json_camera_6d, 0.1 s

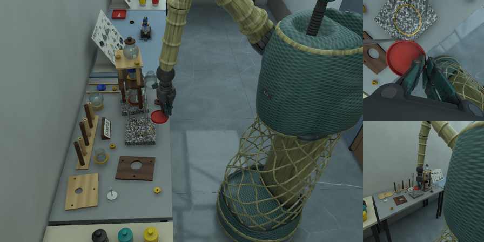R -78 -51 1562, -2 73 69, 82 -38 42, 8. Base. Camera 1972, 2 -72 -69
{"arm": {"position": [-0.078, -0.051, 1.562], "rotation": [-0.569, -0.575, 0.588, 0.822, -0.378, 0.425], "gripper": 0.008}, "base": [0.000, 0.000, 0.000]}

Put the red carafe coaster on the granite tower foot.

{"arm": {"position": [-0.099, -0.064, 1.592], "rotation": [-0.434, -0.628, 0.646, 0.901, -0.284, 0.329], "gripper": 0.000}, "base": [0.000, 0.000, 0.000]}
